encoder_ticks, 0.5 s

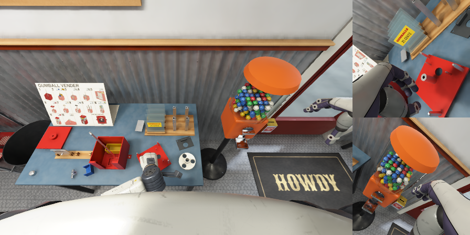R joints -39 57 60 133 72 -83 13, 353 -452 481, 0 0 -100, 100 0 0, 96, tips 15 -12 123, 21 106 124, 4 106 125, -13 107 122, -28 104 102. L joints -1 27 -62 114 -29 -89 67, 320 129 139, -1 26 -96, -99 -13 -2, 17, tips 15 -31 124, 24 -63 126, 6 -63 125, -10 -40 66, -22 -39 59. Torso joints 946. Base. Head 0 56. Camera 122 0 865, 56 0 -83, 0 -100 0
1609,2693,2734,3561,2870,1107,2193,96,15,-12,123,21,106,124,4,106,125,-13,107,122,-28,104,102,2034,2356,1348,3340,1712,1033,2813,17,15,-31,124,24,-63,126,6,-63,125,-10,-40,66,-22,-39,59,946,0,0,2048,2047,2685

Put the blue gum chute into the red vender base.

1610,2694,2735,3562,2870,1105,2195,96,15,-12,123,21,106,124,4,106,125,-13,107,122,-28,104,102,1873,2584,1386,3412,1673,1164,3037,17,15,-31,124,24,-63,126,6,-63,125,-10,-40,66,-21,-39,60,945,0,0,2048,2046,2685
